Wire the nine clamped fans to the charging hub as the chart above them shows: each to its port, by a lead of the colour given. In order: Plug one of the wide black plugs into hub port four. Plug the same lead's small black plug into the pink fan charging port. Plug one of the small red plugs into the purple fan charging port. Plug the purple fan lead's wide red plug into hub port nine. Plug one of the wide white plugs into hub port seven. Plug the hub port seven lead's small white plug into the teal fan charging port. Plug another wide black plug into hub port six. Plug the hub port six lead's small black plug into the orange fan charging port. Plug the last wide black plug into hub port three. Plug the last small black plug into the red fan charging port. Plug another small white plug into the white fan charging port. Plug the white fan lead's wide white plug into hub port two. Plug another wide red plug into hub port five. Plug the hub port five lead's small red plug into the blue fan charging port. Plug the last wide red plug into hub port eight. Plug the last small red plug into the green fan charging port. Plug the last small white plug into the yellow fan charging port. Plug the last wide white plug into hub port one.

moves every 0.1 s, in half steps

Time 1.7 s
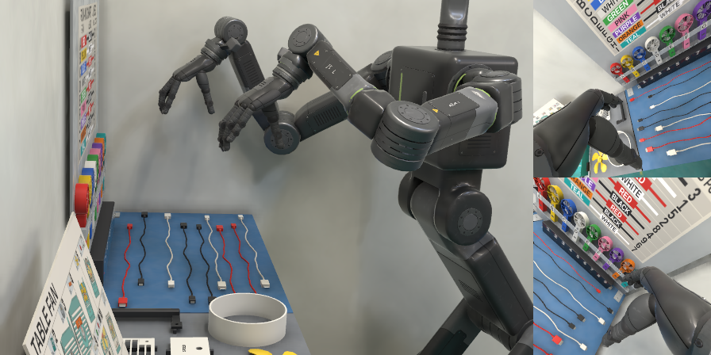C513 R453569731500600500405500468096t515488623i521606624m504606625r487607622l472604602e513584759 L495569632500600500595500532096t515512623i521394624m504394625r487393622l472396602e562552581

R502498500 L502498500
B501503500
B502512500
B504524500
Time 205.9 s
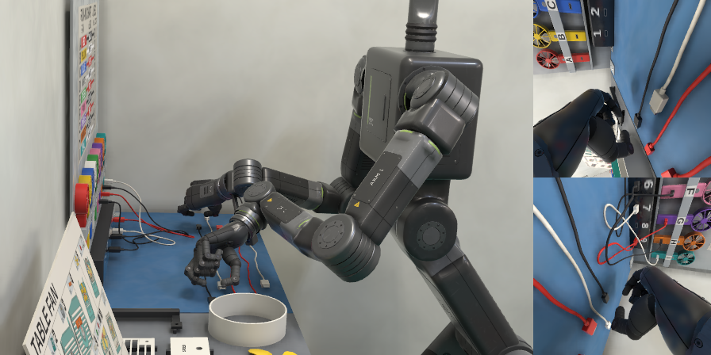C513 R462638732489565576401500486011t517528607i517566608m506543574r490540566l479539560e558621735 L481638608509564424599500512014t517474607i517433607m506456574r490459566l478461560e540604580

R504542499502484498500 L496540499500486498500
R502532500500488500500 L498532498500490500500
R500522500 L500522498
R500516498 L500516498
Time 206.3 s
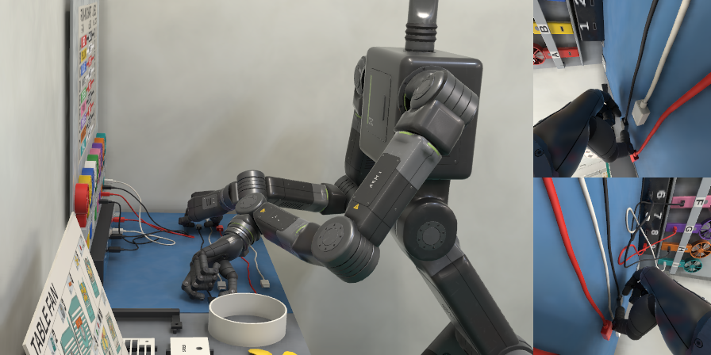C513 R462644732483564575403500477011t516528607i517566608m506543574r490540566l479539560e562620739 L480644608515564425598500520014t517474607i517433607m506456574r490459566l478461560e541606584

R500514498 L500512498
R502514500t503500500 L500510498
L500510500
Rt505498500
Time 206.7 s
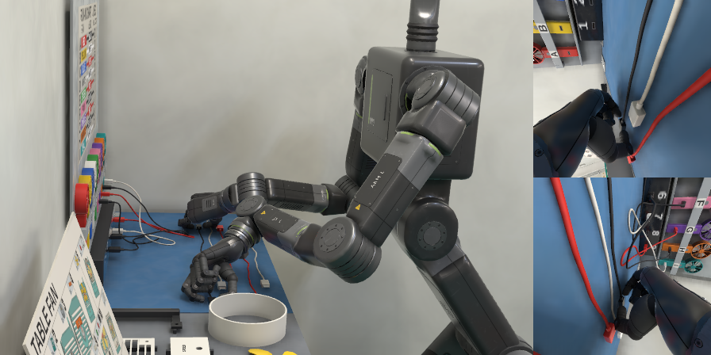C513 R462645732482564575403499477010t516530606i517566608m506543574r490540566l479539560e561620739 L480645608515564425598501520014t516474606i517433607m506456574r490459566l478461560e541606585

Lt502500500
Li500499501
Ri500499500
Rt501504501i500495500 Lt502495501i501504501
L500510500i500504501
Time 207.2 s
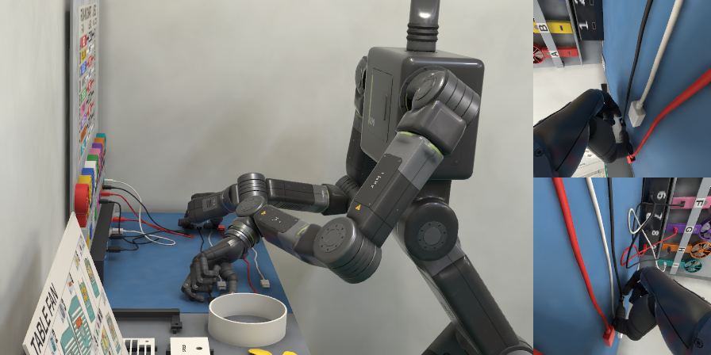C513 R462645732482564574403499477011t517529606i517566608m506543574r490540566l479539560e562620739 L480645608514565425598501520014t516474606i517433607m506456574r490459566l478461560e541606585

hold
Ri501495500 Li501505500
Rt501502500i501495500
Ri501495500 Lt502498500i501505500
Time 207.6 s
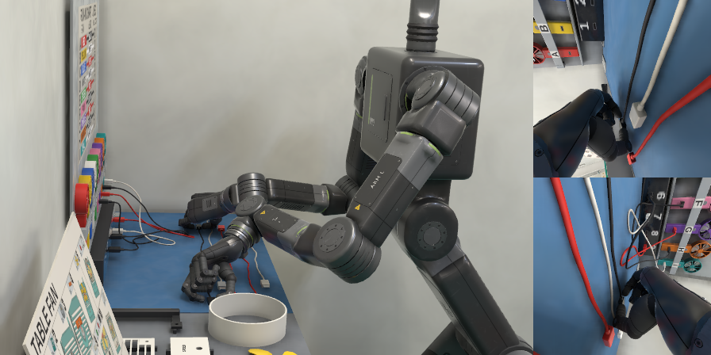C513 R462645732482564574403498477006t517533606i517564608m506543574r490540566l479539560e562620739 L480645608514565425598501520009t516470607i517435608m506456574r490459566l478461560e541606585

R502512502t501502500i501494500 Lt502497500i501505500
Rt501502500 Li501505500
Rt501502500i501494499 Lt501497500i501506500
Rt501502500i501494499 Lt501497500
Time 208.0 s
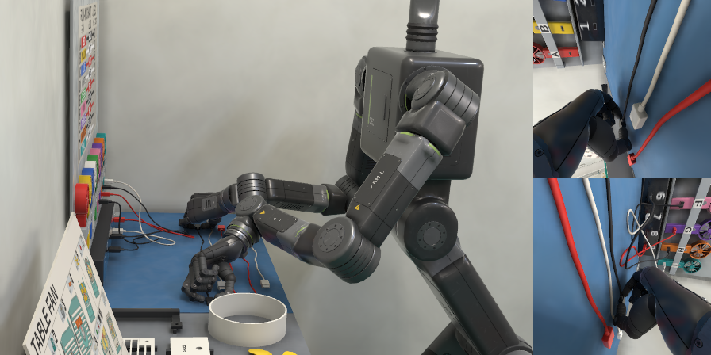C513 R461645731481564574403498477003t517535606i518563608m506543574r490540566l479539560e562620739 L479645608514565425598501520007t516468607i517436608m506456574r490459566l478461560e541606585

hold
Rt501502500 Lt501498500i501506500
Rt501501499i501496498 Lt501499498i501505497
R504512501501500496500t502510494i503487493m500500498r500500498l500500498 Lt502490494i503514493m500500497r500500498l501499498
